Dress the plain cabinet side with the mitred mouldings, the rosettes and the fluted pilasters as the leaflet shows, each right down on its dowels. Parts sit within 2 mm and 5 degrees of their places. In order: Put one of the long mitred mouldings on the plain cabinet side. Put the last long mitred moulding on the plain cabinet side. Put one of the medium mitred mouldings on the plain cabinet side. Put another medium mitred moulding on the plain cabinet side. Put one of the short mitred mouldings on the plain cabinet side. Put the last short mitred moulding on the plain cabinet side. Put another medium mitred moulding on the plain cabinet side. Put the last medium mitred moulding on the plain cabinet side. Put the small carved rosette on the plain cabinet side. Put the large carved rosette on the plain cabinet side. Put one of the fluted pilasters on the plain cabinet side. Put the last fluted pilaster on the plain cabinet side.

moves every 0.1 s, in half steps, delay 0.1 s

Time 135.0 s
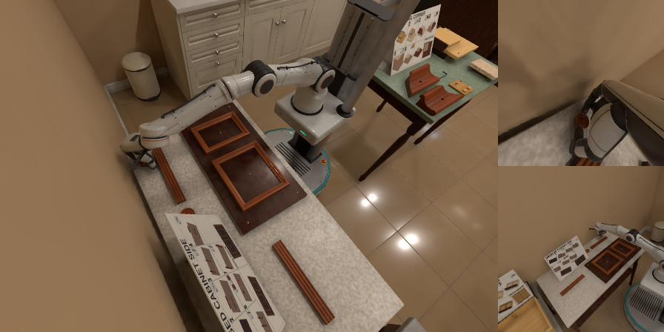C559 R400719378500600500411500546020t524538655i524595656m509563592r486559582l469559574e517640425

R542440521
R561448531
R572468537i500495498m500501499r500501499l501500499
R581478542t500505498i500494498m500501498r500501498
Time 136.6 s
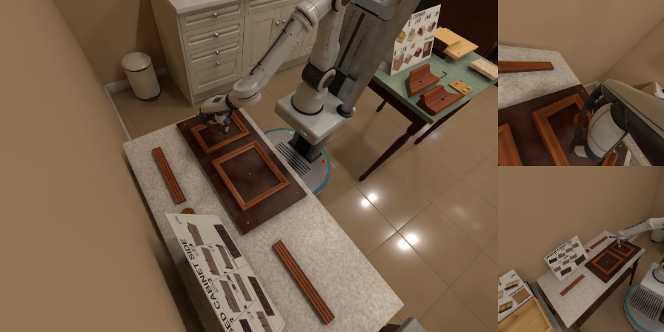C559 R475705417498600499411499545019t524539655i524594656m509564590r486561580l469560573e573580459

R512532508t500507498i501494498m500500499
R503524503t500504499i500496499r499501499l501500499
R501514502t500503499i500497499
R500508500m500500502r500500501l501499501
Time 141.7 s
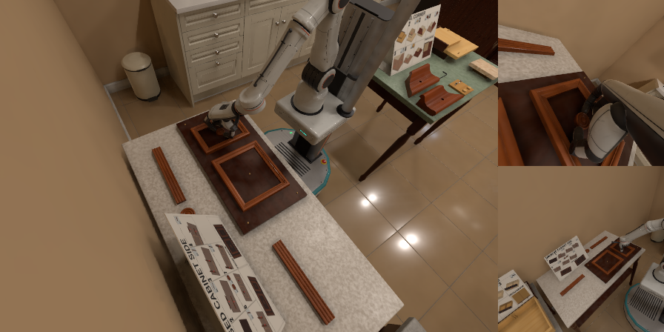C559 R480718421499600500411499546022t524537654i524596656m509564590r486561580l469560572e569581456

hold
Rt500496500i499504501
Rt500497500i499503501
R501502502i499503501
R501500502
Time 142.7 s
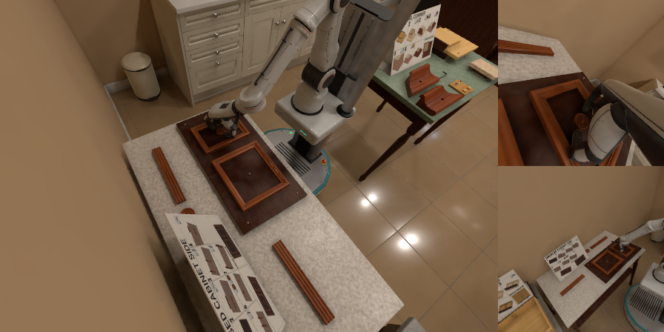C559 R480716421499600500411499546031t523531655i523602657m509564590r486561580l469560572e570581457

R501482502m500499508r500495506l501497508
R501490502m500500508r500499508l500499505
Rm500499507r500500506l501499504
Rm500499506r500501505l501500502
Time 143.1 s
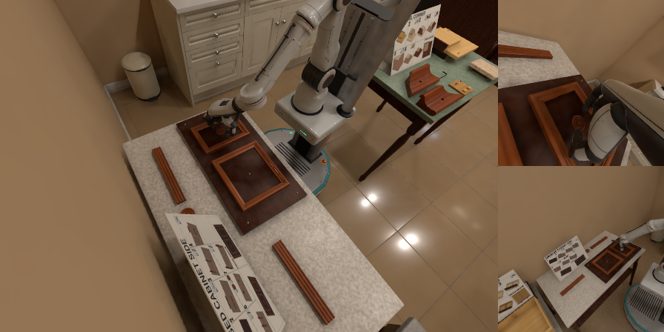C559 R480712421499600500411499546028t523532655i523601657m509563599r486556587l469556579e572580459

Rr500500503l501500502
R501498502m500500502r500500503l500500502
R500488500501498502500t497495508i498505508l500500503
R498472496499498503500t496493513i499503510
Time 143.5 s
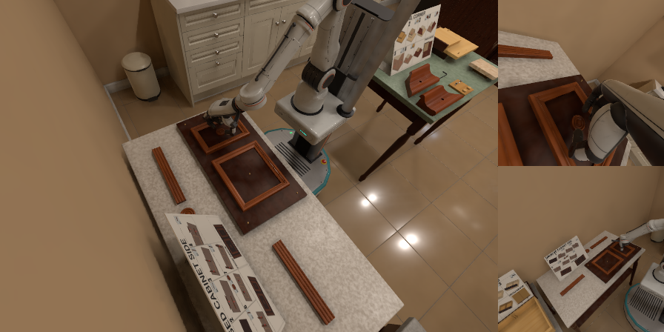C559 R480712421499600500411499546028t523533655i523601657m509562605r486557592l469556582e572580459

R496464476496492506500t496494511i499503509
R490462450494484511500t499499504i500503505l501499501
R481470419493476514500t500501500
R473478396493470514500
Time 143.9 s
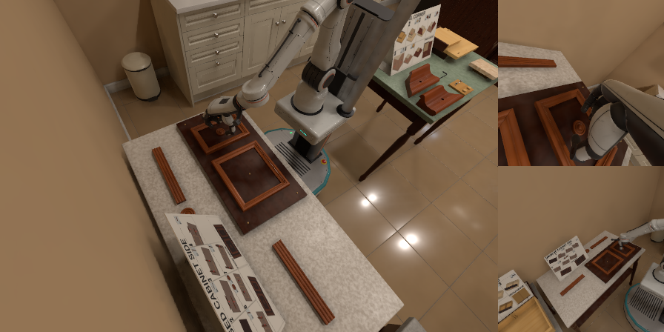C559 R478706415494600498408496540037t519526667i522606668m509562605r486557593l469556584e576579461

R469486383495464513500t502499500
R469490381496462510500t502498501
R469492381497464508500
R468494379498464505500
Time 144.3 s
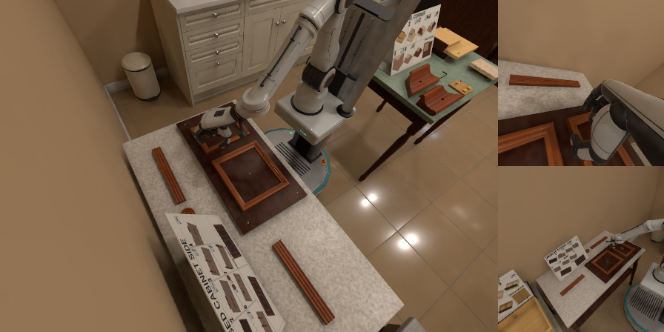C559 R472702391487599493402488516038t521526667i522608669m509562605r486557594l470555585e571581454

R468496379499462503500
R466498380499462503500
R466498380501462502500
R467500382502464499500
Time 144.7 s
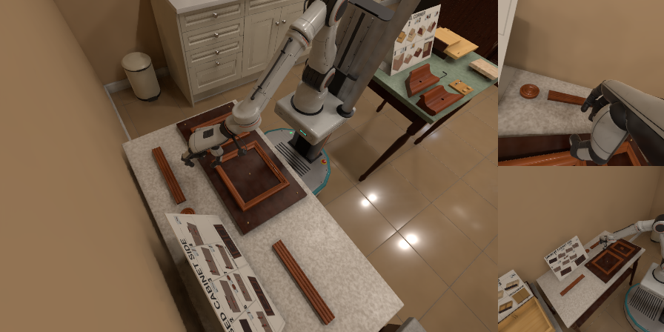C559 R465702364488599491402486488038t521525667i522608669m509562605r486557594l470555585e562586443

R468500390504466498500
R471502401504470498500
R476504413503474497500
R477506421505476496500
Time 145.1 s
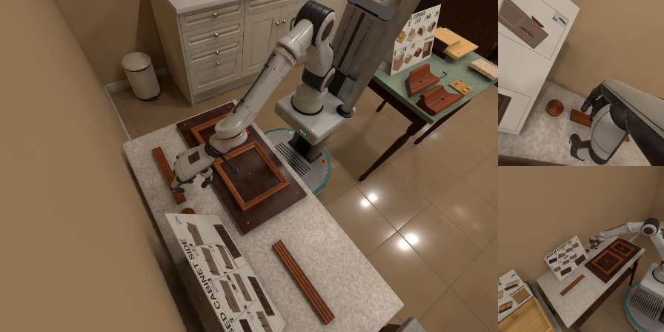C559 R459703340492599493407490464038t521525667i522608669m509562605r486557594l470555585e553596431

R478510429504478494500
R481514441504482494500
R485522459504486494500
R492528475502492495500
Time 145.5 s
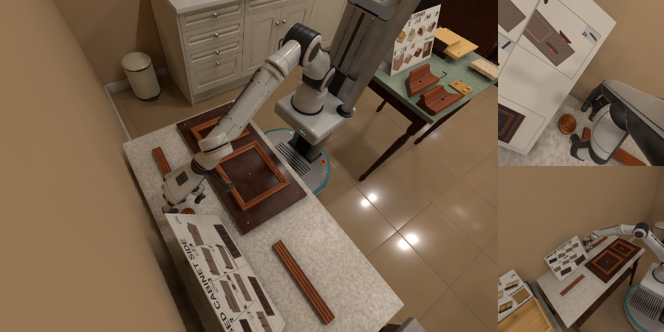C559 R455705324497600498414497449038t521525667i522608669m509562605r486557594l470555585e545607421

R496530491501496497500
R498526501
R499518503
R499510503
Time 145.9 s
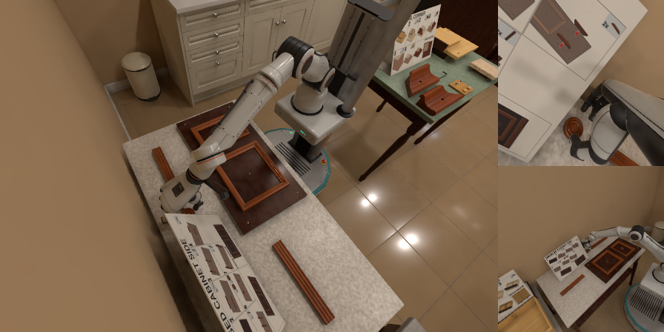C559 R454712320500600501416501445038t521525667i522608669m509562605r486557594l470555585e542613417

hold
hold
hold
hold
R501510506
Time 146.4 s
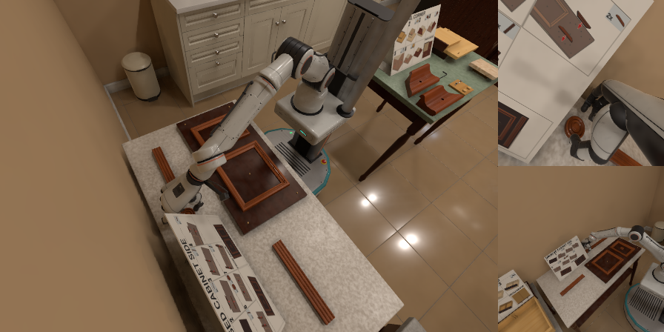C559 R454713320500600500416500445038t521525667i522608669m509562605r486557594l470555585e542613417

R501520508
R501522508500502500500
R502516506
R502510504
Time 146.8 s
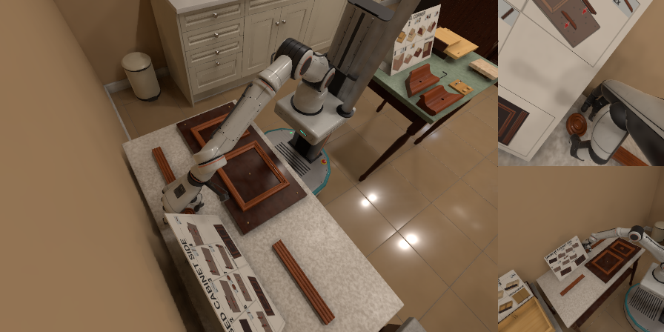C559 R454717321500600500416500446038t521525667i522608669m509562605r486557594l470555585e541614417

R501508502
hold
hold
R502508504t500502496i500498495
R502516504t501505490i501495491
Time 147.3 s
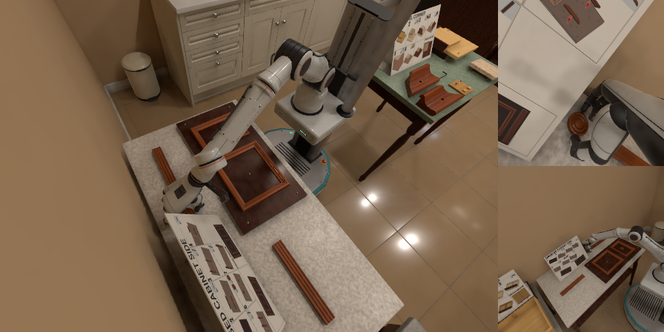C559 R454719321500600500416500446039t521525667i522608669m509562605r486557594l470555585e541615417

R501518502i501496491
R499516503t502505492i501496493
R501510502498500501500t500501502i500498502
Rt499504504i500495503m500500496r500500497l500501497
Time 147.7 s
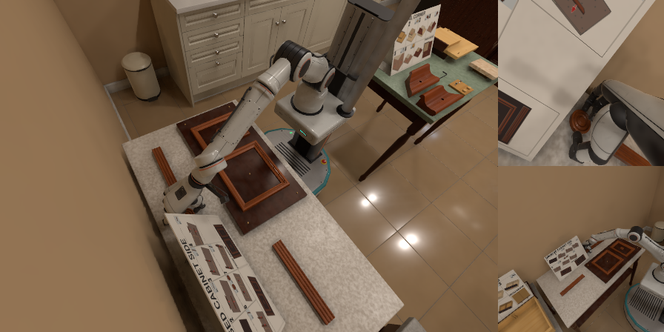C559 R454721322500600500416500446033t522529658i523604659m509562605r486557594l470555585e540616416

R502506504t499507503i500492502m500499495r500500496l501500496
Rt500508501r500500496l501501496
Rt500509497i501491496m500500495r500500496l501501496
Rm500500495r500500496
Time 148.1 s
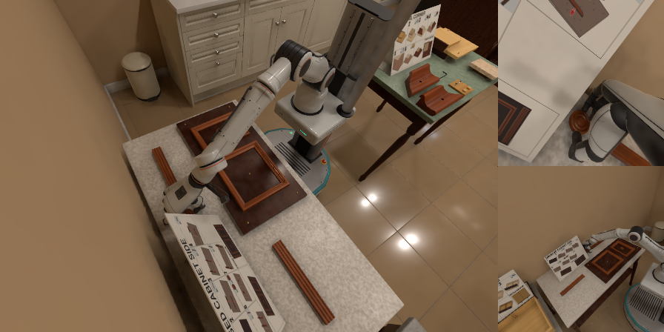C559 R454721321499600499416499446031t522530661i522603662m509561601r486557590l470556581e541615416

Rr500501496l501501497
Ri501492498m500500496r500501496l500501497
Rm500500496r500501496l500501497
R502504504
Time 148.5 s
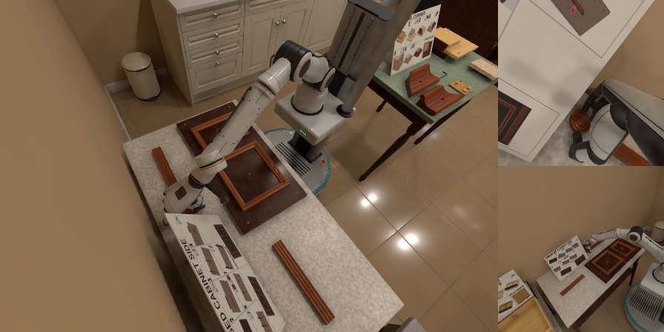C559 R454721321500600500416500446031t522530659i522603660m509561596r486558585l470557577e540616416

R502494504m500501496r499501497l500501497
R502478506
R506458508
R520438517500504500500m500502498r500502498l500501499
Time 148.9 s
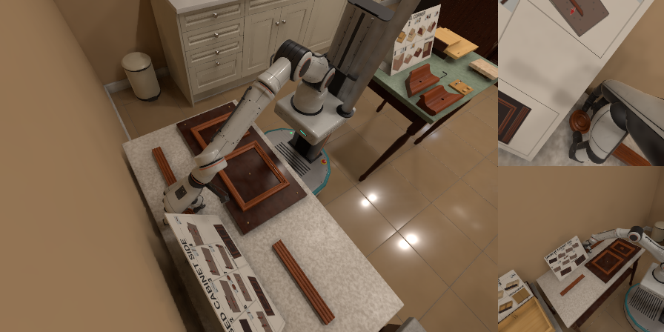C559 R454720322500600500416500446032t522530659i522603660m509562590r486558581l469559573e541615417

R542434532500510500500
R570444553500518500500
R593462569502524499500
R605476577502526499500
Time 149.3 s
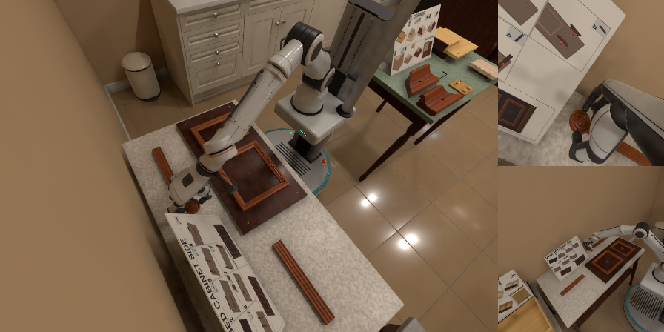C559 R463707328499600499412499453033t522530659i522603660m509564589r486560580l469560573e549602424

R606486581504526498500
R607494583503526497500
R607498583503526497500
R606500581506526498500
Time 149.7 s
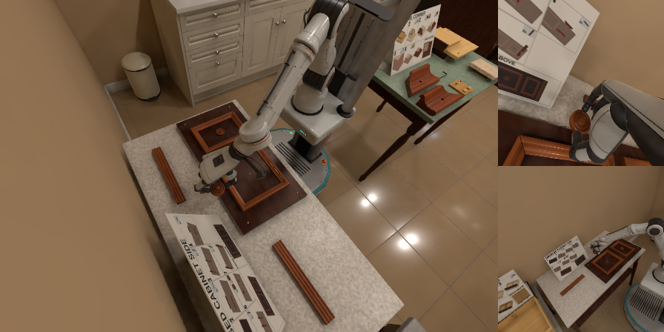C559 R485704345499600498404498471033t522530659i522603660m509564589r486560580l469560572e565588436

R605504579506526498500
R593510571503522497500
R577516558503518497500
R550526540505514496500
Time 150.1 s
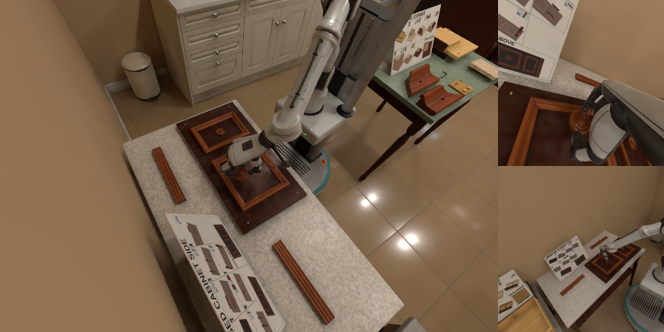C559 R507705362498600498401498489033t522530659i522603660m509564589r486560580l469560572e577582448

R526532521
R511530511503502497500
R504522505
R501514502
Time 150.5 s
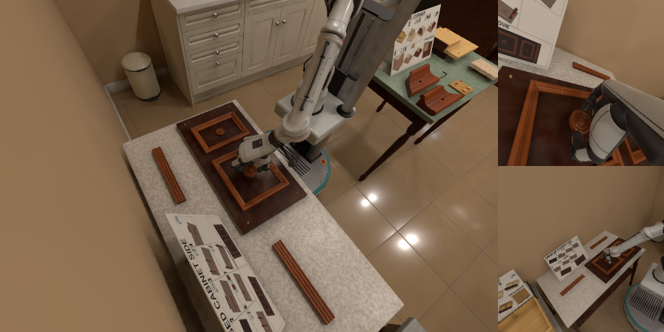C559 R514710367499600499400499495033t522530659i522603660m509564589r486560580l469560572e578581448

R501506502
R501502502
hold
hold
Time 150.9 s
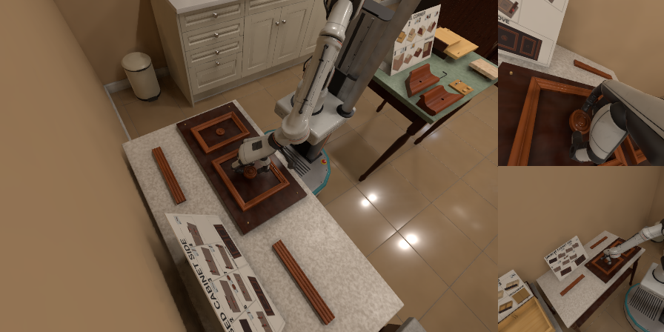C559 R514713367500600500400500495033t522530659i522603660m509564589r486560580l469560572e577582447

hold
R503500501
R506502499
R506502499499500503500
R503502501
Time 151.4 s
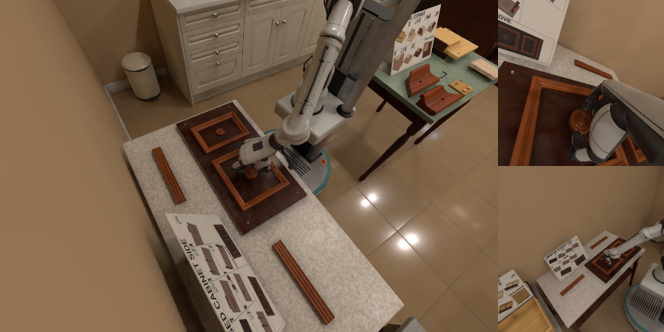C559 R515713367500600500400500495033t522530659i522603660m509564589r486560580l469560572e578582447

R501502502
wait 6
R499498503
hold
hold
hold
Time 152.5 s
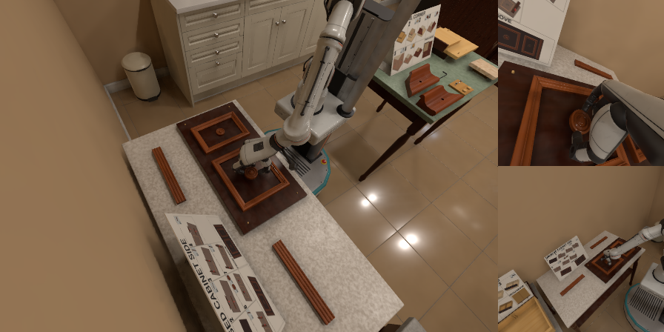C559 R515714367499600500400499495033t522530659i522603660m509564589r486560580l469560572e578582446

R499500503
R495502504
R494504507
R496504506
R497504503
R497504503
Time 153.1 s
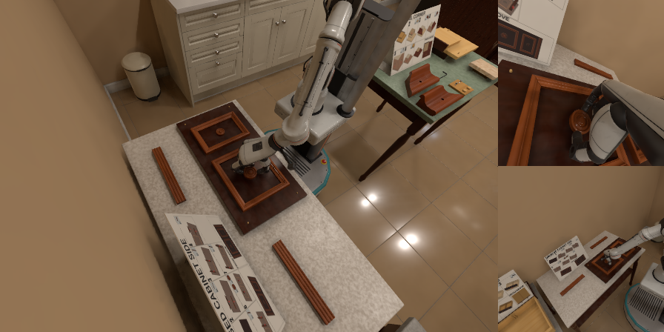C559 R514715368499600500400499495033t522530659i522603660m509564589r486560580l469560572e577582446

R497504503
R499504503
R501504502
R501506502
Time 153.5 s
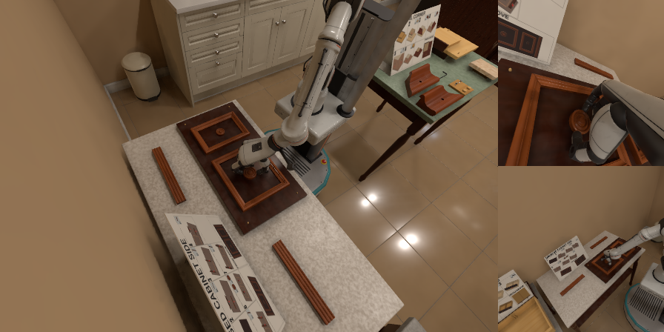C559 R514716368499600500400499495033t522530659i522603660m509564589r486560580l469560572e577582445

R501506502
hold
R499498503
hold
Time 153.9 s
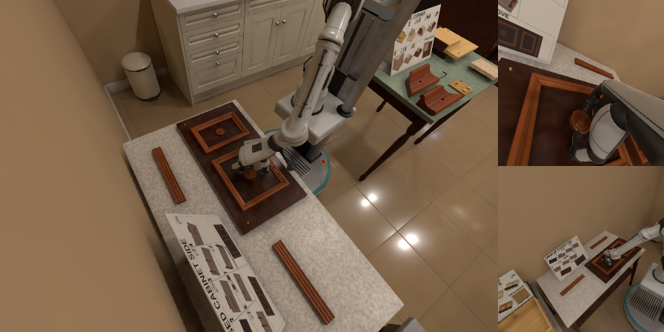C559 R514716368499600499400499495033t522530659i522603660m509564589r486560580l469560572e577583445

hold
hold
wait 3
R501498502
R503500501
